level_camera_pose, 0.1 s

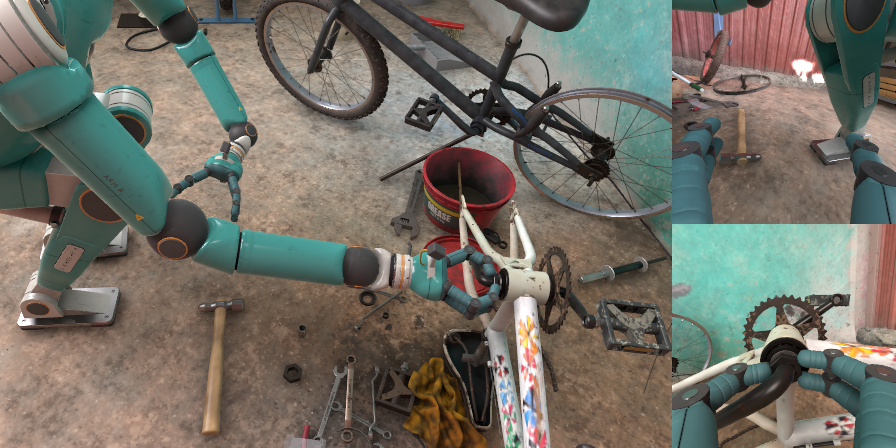R 312 663 535, 99 -1 -10, -10 8 -99, 23, tips 0 -20 130, 12 21 131, -12 20 130. L -247 809 848, -26 13 -96, -96 -13 24, 126, tips 0 75 145, 12 -74 147, -12 -74 147. Camera 1002, 4 71 70, 100 -6 0
R578666384599499490490508401023t500500500i500500500m500500500 L438702462474513404404487524126t500500500i500500500m500500500

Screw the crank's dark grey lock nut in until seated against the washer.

R578666384599499490490514401029t500496500i500503500m500504500
